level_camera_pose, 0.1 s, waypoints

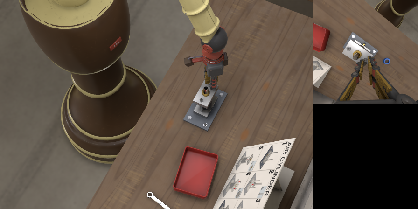R 69 1628 859, 0 100 0, -16 0 99, 13. Camera 1767, -7 90 43, 100 8 0
R517907465500600500484500599013

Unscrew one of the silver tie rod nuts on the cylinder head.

R517907466500600500432500574009
